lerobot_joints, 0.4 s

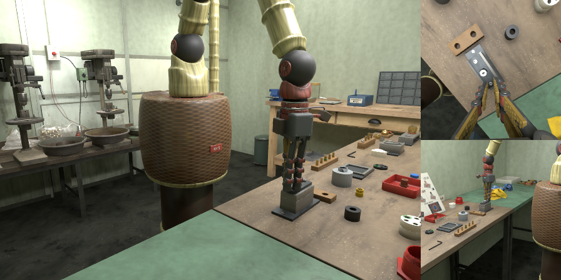R joints 10 27 38 85 0 29 108, 591 -99 905, 0 0 -100, 88 -47 0, 14. Torso joints 341. Base. Camera 963 -682 1174, -74 63 -23, 65 76 -1
{"j1.pos": 10.0, "j2.pos": 27.4, "j3.pos": 38.3, "j4.pos": 84.7, "j5.pos": -0.3, "j6.pos": 29.2, "j7.pos": 108.1, "grip.pos": 11, "t1.pos": 341.2, "forward.pos": 0.0, "left.pos": 0.0, "turn_left.pos": 0.0}

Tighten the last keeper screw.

{"j1.pos": 10.1, "j2.pos": 27.9, "j3.pos": 37.9, "j4.pos": 84.1, "j5.pos": 0.0, "j6.pos": 29.8, "j7.pos": 58.3, "grip.pos": 5, "t1.pos": 341.2, "forward.pos": 0.2, "left.pos": 0.1, "turn_left.pos": 0.0}
